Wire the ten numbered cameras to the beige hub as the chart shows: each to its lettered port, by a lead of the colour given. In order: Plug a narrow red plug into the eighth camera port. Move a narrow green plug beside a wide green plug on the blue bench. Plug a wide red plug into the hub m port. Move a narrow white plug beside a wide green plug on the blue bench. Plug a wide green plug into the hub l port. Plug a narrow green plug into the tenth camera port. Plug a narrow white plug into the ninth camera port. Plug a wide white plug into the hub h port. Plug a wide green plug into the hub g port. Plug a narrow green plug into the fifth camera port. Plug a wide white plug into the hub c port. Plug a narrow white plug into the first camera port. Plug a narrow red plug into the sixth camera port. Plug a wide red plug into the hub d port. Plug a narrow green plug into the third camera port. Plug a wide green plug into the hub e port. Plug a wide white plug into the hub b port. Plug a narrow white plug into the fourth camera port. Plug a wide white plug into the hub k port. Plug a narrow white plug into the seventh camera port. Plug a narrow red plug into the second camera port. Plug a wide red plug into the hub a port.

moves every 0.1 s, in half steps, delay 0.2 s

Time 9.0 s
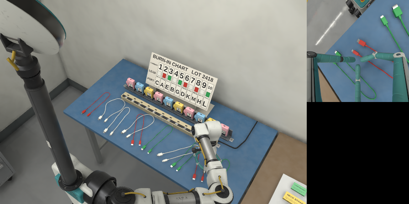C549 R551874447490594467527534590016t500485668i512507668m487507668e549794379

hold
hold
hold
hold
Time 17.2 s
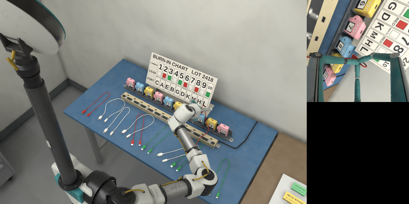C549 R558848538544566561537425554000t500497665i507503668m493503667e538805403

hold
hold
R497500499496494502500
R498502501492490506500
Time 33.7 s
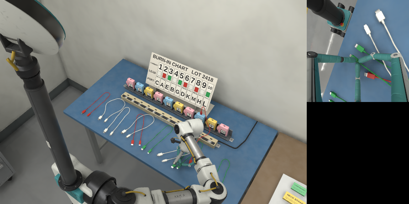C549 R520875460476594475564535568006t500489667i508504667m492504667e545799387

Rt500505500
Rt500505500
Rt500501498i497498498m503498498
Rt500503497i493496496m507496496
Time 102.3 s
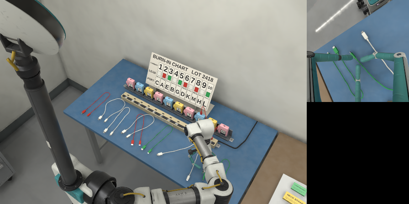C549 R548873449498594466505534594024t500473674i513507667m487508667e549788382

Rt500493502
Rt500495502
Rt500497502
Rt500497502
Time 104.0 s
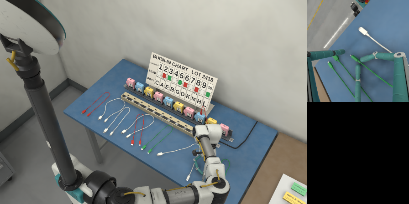C549 R551882444486589457527545585041t500448686i513507667m487508667e547793386

hold
Rt500519493i498499500m502498500
R498498501t500524486i496498500m504497500
Rt500519486i496498500
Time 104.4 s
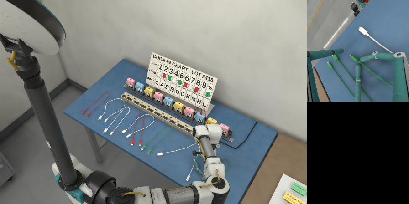C549 R551882443486589457527546585044t500444687i513507667m487508667e547793386

R497500503t500508488i496498500m504498500
Rt500505494i496497500m504498500
R497498503t500505497i496497500m504498500
R499498503t500504499i500500501m500501500
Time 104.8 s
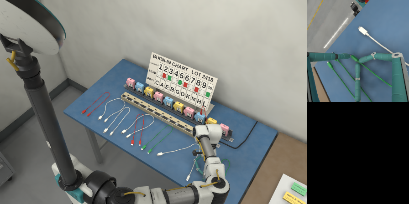C549 R551882444486589457527546585020t500469669i508505667m492504667e547793387

Rt500505500i501501500m499501500
R498498501t500505500
R498494501t500505500
R498488501t500505500
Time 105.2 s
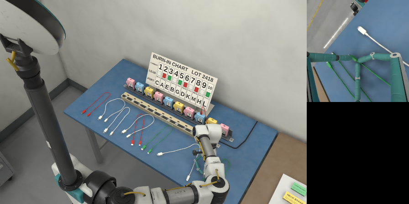C549 R551882444486589457527545585014t500477668i508504668m492504668e547793387

R498478501t500505500
R498466501t500505500
R498456505t500505500
R500448509t500505500e503474503
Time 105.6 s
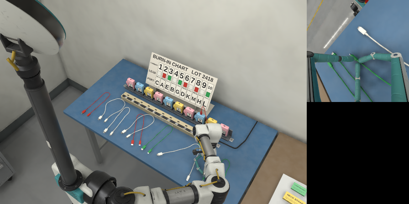C549 R551879445486589457527545585010t500483667i508504668m492504668e547792387

R501446513t500505500e503464512
R502450514t500505500e503458516
R502464510t500505500e501470517
Rt500505500
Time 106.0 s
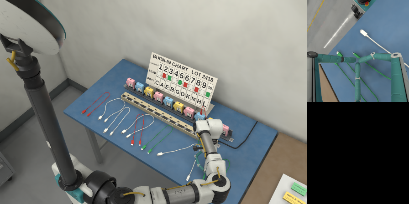C549 R551872446486589457527545585006t500489667i508504668m492504668e548786388

Rt500505500
Rt500501499i498499499m502499499
Rt500502498i494497497m505497497
R498500501t500503497i493496496m507496496
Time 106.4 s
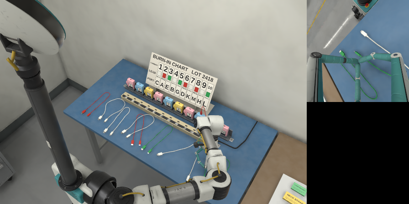C549 R552868447486589457527546585001t500495667i507504667m493504667e548784389

R500510500t500501499i497498498m503498498
R502520499t500495500i503502500m497502500
R501518497t500491501i507504501m494504501
Rt500492501m494504501
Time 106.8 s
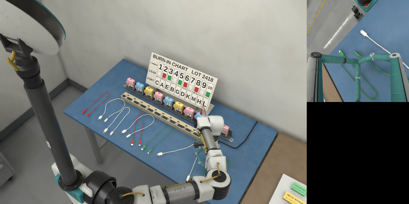C549 R552871447486589457527546585003t500492666i507504666m493504666e548785390

hold
hold
hold
Rt500502502
hold
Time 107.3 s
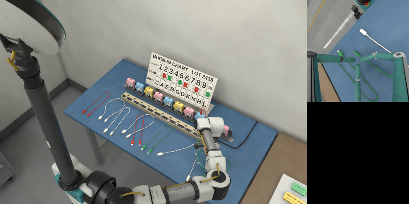C549 R553872447486589457527546585015t500486667i512507667m488507667e548786390

Rt500496503
Rt500492504
Rt500492503
Rt500492503
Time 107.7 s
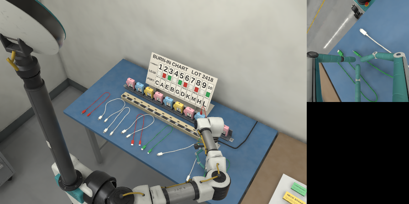C549 R553872447486589457527546585017t500482671i512507667m488507667e548786389

Rt500492503
Rt500492503
Rt500491503
Rt500491502
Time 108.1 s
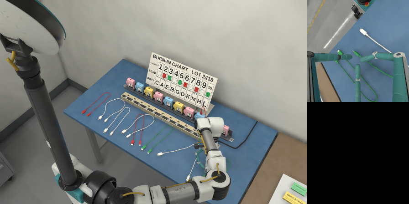C549 R553872447486589457527546585024t500472675i512507667m488507667e548786389

Rt500492502
Rt500494502
Rt500496502
R497502497500502500500t500497502
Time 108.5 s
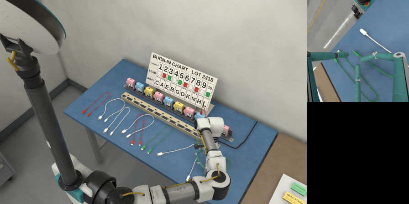C549 R553872447486589457527546585032t500461679i512507667m488507667e548786389

R490528487500504500500t500497502
R485556476500508500500t500497502
R487558475t500497502
R492540486t500497502
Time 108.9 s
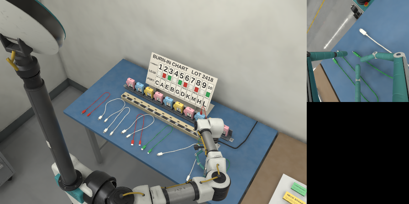C549 R551878445484589457530546584035t500457681i512507667m488507667e548788388

Rt500496502
Rt500496502
R497498499t500496502
Rt500496502
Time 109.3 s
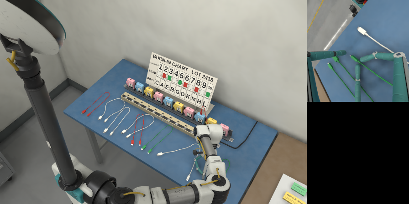C549 R551882444484589457530546584038t500452684i512507667m488507667e548791387

Rt500496502
Rt500516492i498499500m502499500
Rt500520486i496498500m504498500
R498498501t500516486m504498500
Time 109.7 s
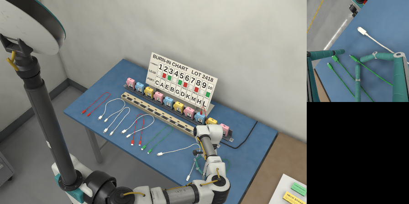C549 R551882444484589457530546584037t500452684i512507667m488507667e548791387

Rt500507490i496498500m504497500
R499500503t500505495i496497500m504497500
Rt500505498i496497500m504497500
R499500503t500505500i500501500m500501500
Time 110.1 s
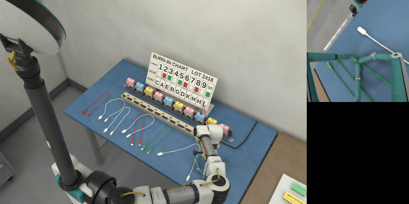C549 R551882444484589457530546584017t500471668i508504668m493504668e548791387

Rt500505500i500501500
R498498501t500505500
R496494502t500505500i500501500m500501500
R496488502t500505500
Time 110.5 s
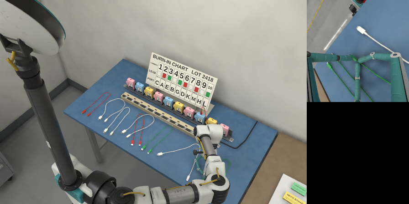C549 R551882444484589457530546584013t500478668i508503668m493504667e547791388

R498478501t500505500
R499466503t500505500
R500454504t500505500
R501448508t500505500e503474507
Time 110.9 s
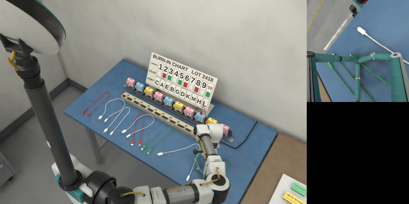C549 R551878445484589457530545584009t500485668i508504668m493504668e548790387

R503446512t500505500
R502450514t500505500
R500466511t500505500
Rt500505500
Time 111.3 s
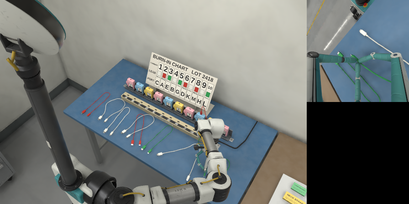C549 R552870447484589457530545584004t500492668i508504668m493504668e548785388

R498494501t500505500
Rt500505500
Rt500505500
Rt500502499i498499499m502499499
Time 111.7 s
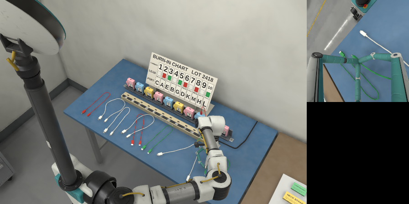C549 R552869447484589457530546584001t500497668i508505668m492505668e548784389

R494496496t500504497i494496497m506496497 B502500500
R492496492t500506494i491494494m509494494 B504500500
R488498488t500508494i489494493m511493493 B507500500
R484498483 B510500500
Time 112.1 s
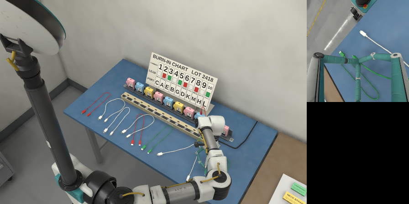C549 R552868447484589457530545584000t500499667i508504668m493504668e549784389

R481498478 B512500499
R480498474 B513500499
R476496471 B514500500
R476496471 B515500500
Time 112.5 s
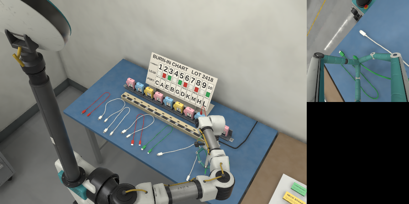C549 R552869447484589457531545584000t500500665i508504668m493504668e553784389

R475498474 B514500500
R479498477 B513500499
R480496478 B511500499
R486496482 B508500500
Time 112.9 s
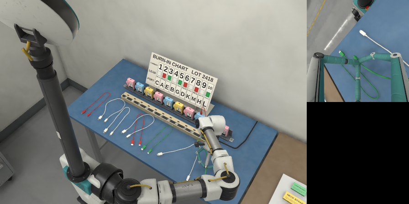C549 R552869448484589457531545584000t500500665i508504668m493504668e557784388

R488498488 B505500500
R492498492
hold
hold
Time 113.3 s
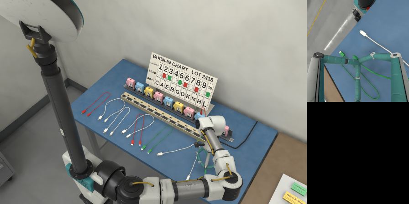C549 R552869447484589457531545584000t500500665i508504668m493504668e559784388

R497496499
hold
hold
R501480506502512490500
R503466512507524482500
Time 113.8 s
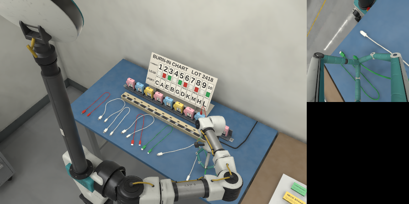C549 R552868447484589457531545583000t500500665i508504668m493504668e559784388

R506454519508532474500
R510454522510532474500
R510456528508532474500
R512458532508534474500
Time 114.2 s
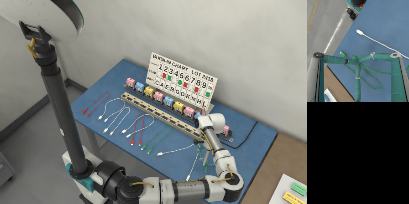C549 R554862450489593464550537579000t500500665i508504668m493504668e560781385

R513462536508534473500
R513464536509534472500
R514466537509534472500
R514466537510534474500
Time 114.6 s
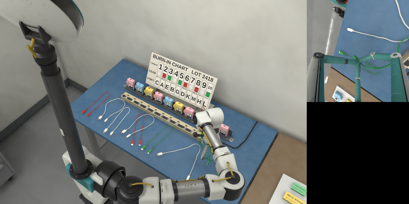C549 R558855458499596471572521566000t500500665i508504668m493504668e560779387

R515470539508532474500
R516472541508532474500e497486523
R516474541508532474500
R518474540509532472500
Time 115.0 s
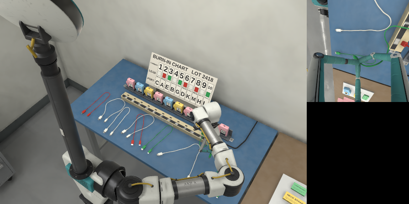C549 R562850465509596475586505550000t500500665i508504668m493504668e559777391

R517476543509532472500
R519478544509532472500
R517480545510532474500
R517480543510532474500
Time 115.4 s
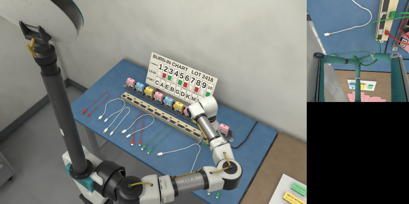C549 R565847472519596477594490534000t500500665i508504668m493504668e558775397

R517482545510532474500e488492547
R519484544508534473500e486482548
R520486546508534473500e483474551
R520484546509532472500e482480549
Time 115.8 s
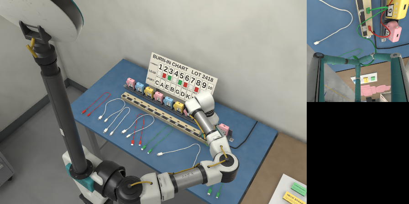C549 R571844481531592477595471510000t500500665i508504668m493504668e556773405

R520486546510532474500e479490553
R520488546510532474500
R522492545510532474500
R522494545509532472500
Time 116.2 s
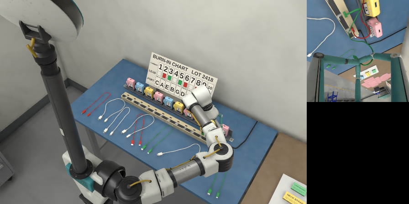C549 R576842489540588475589456489000t500500665i508504668m493504668e552770415

R522496545509532472500
R523498547509532472500
R523500547508532473500
R522504545508532473500
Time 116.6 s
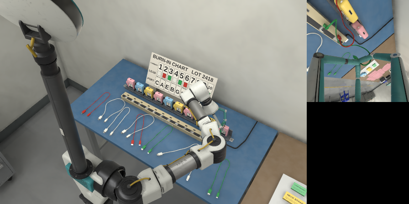C549 R580841496548583471578445472000t500500665i508504668m493504668e547772425

R525514546508528474500
R528524549508524479500
R525532542505516487500
R516536532503506492500
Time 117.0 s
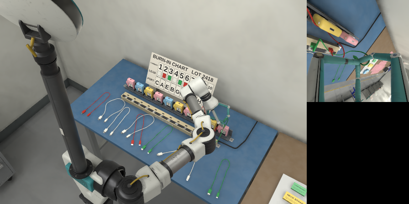C549 R586843505554577465563436456000t500500665i508504668m493504668e537777439

R510524518
hold
hold
hold
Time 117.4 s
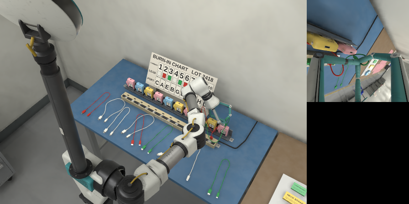C549 R588849509555575464559435453000t500500665i508504668m493504668e531781445

R496500502510500507500e508492499
R496504506516502512500
R496504506521504517500
R496506506521504517500
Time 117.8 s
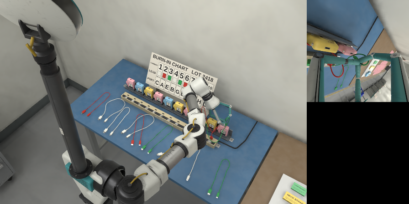C549 R588849510551580469562440449000t500500665i508504668m493504668e532780443

R495508504515502513500
R496506502
R496506500
hold
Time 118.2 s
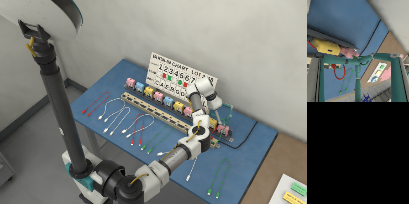C549 R588851511545586475565449444000t500500665i508504668m493505667e536779440

R497504497500500500500
hold
Ri489494494
hold
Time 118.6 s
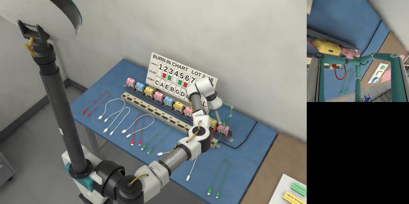C549 R587851511545586475565449443000t500500665i508504667m493505667e536779439

hold
R497498499
R498496501503500501500
R499494503515500504500
R501494502526500510500
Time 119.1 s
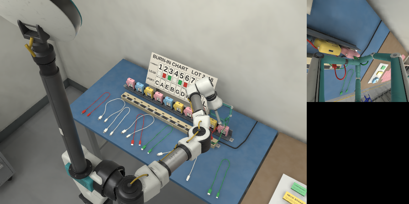C549 R587851512545586475565450443000t500500665i508504668m493505667e536779439

R501494497526500508500
R499498498
R496502502
R495506502
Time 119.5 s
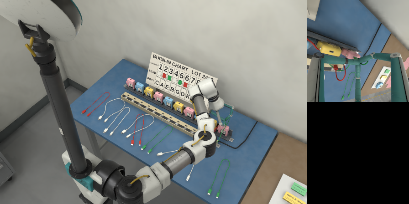C549 R588851513541590487567461437000t500500665i508504668m493505667e543779431

R496508500
hold
Rm510493494
hold
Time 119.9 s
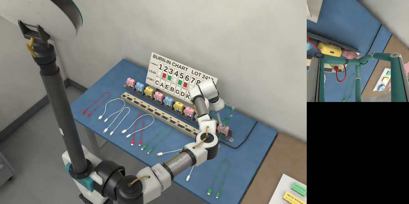C549 R587851513541590487567461437000t500500665i508503668m493505667e542779431

R497506499
hold
hold
hold
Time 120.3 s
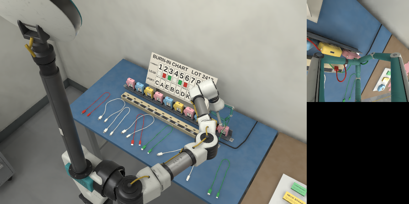C549 R587851513541590487567461437000t500500665i508503668m493505667e542779431

hold
R499500498
R499496498
R499494498509502500500
R499494498521504502500e528496464
